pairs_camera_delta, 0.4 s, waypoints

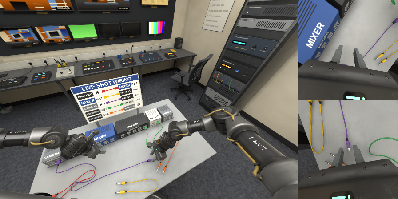R 23 389 675, -40 76 51, -30 -64 71, 31. L -303 321 641, 28 51 81, 70 47 -54, 35. Base. Camera 799, 0 -74 -67

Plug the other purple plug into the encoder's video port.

R: position x=-1 y=+30 z=+28 rotation rx=+0.3 ry=-0.8 rz=-0.8 | L: position x=+0 y=+0 z=+0 | base forward=+0 left=+0 turn_left=+0.0
